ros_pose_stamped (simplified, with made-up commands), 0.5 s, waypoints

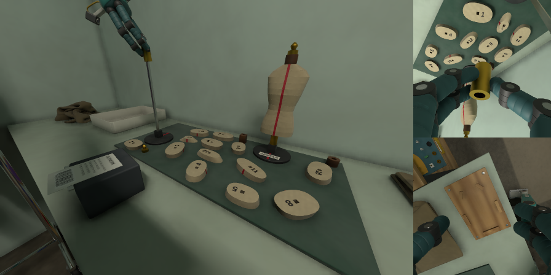R 363 -399 1091, 0 0 -100, -100 8 0, 72, tips 0 -46 146, 12 44 146, -12 44 146. L 310 537 1127, 39 -31 -87, 61 79 -1, 11, tips 0 16 145, 12 -11 146, -12 -14 146. Base. Head 52 24. Camera 165 72 1054, 57 72 -40, 78 -62 0
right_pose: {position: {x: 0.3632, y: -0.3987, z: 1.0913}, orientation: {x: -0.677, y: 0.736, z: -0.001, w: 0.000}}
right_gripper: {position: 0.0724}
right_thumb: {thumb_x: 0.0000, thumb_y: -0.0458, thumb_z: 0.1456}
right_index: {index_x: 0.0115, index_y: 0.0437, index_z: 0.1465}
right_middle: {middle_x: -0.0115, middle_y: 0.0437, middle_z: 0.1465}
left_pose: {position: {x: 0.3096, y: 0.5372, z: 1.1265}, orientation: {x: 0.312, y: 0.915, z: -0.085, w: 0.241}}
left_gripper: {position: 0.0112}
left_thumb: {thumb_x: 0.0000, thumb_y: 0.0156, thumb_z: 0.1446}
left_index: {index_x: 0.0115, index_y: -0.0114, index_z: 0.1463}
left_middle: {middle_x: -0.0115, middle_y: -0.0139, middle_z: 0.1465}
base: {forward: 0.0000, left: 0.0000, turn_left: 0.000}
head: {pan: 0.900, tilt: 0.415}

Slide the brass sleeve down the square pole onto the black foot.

right_pose: {position: {x: 0.3635, y: -0.3985, z: 1.0913}, orientation: {x: -0.677, y: 0.736, z: -0.001, w: 0.000}}
right_gripper: {position: 0.0727}
right_index: {index_x: 0.0115, index_y: 0.0441, index_z: 0.1465}
right_middle: {middle_x: -0.0115, middle_y: 0.0441, middle_z: 0.1465}
left_pose: {position: {x: 0.3375, y: 0.6233, z: 1.1630}, orientation: {x: 0.250, y: 0.939, z: -0.063, w: 0.226}}
left_gripper: {position: 0.0000}
left_thumb: {thumb_x: 0.0000, thumb_y: -0.0034, thumb_z: 0.1363}
left_index: {index_x: 0.0115, index_y: 0.0027, index_z: 0.1395}
left_middle: {middle_x: -0.0115, middle_y: 0.0029, middle_z: 0.1387}
base: {forward: 0.0003, left: -0.0004, turn_left: -0.001}
